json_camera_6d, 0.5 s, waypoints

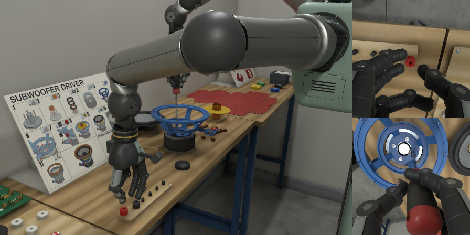R 7 -129 1254, 4 94 35, -71 -22 67, 24, tips 0 -12 146, 23 0 143, 0 30 151, -23 3 139. L -123 189 855, -2 95 31, -48 27 -84, 18, tips 0 18 145, 23 -15 147, 0 -17 146, -23 20 108. Base. Camera 1380, 3 -95 -32
{"right": {"position": [0.007, -0.129, 1.254], "rotation": [-0.699, 0.274, -0.660, -0.714, -0.215, 0.667], "gripper": 0.024, "thumb": [0.000, -0.012, 0.146], "index": [0.023, 0.000, 0.143], "middle": [0.000, 0.030, 0.151], "ring": [-0.023, 0.003, 0.139]}, "left": {"position": [-0.123, 0.189, 0.855], "rotation": [0.877, 0.169, -0.449, -0.479, 0.265, -0.837], "gripper": 0.018, "thumb": [0.000, 0.018, 0.145], "index": [0.023, -0.015, 0.147], "middle": [0.000, -0.017, 0.146], "ring": [-0.023, 0.020, 0.108]}, "base": [0.000, 0.000, 0.000]}

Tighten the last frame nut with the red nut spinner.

{"right": {"position": [0.005, -0.124, 1.256], "rotation": [-0.988, -0.011, 0.152, 0.149, -0.283, 0.948], "gripper": 0.009, "thumb": [0.000, -0.008, 0.144], "index": [0.023, 0.000, 0.143], "middle": [0.000, 0.025, 0.150], "ring": [-0.023, 0.001, 0.139]}, "left": {"position": [-0.123, 0.189, 0.855], "rotation": [0.877, 0.169, -0.449, -0.479, 0.264, -0.837], "gripper": 0.018, "thumb": [0.000, 0.018, 0.145], "index": [0.023, -0.014, 0.147], "middle": [0.000, -0.018, 0.146], "ring": [-0.023, 0.020, 0.108]}, "base": [0.000, 0.000, 0.000]}
